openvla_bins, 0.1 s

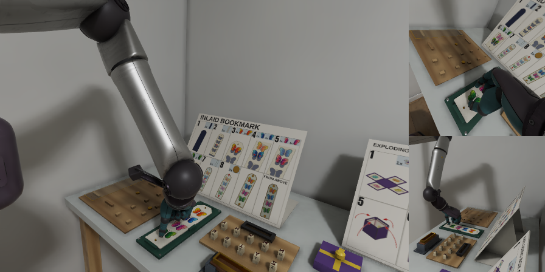R -104 237 609, -30 91 28, 13 -25 96, 23, tips 15 21 124, 15 73 126, 6 44 74, -10 40 66, -21 39 60. Base. Camera 423, 4 -96 -26

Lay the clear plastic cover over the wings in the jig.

122 123 133 128 121 126 84 128 128 128 128 128 128 128 128 128 128 128 128 128 128 128 128 128 128
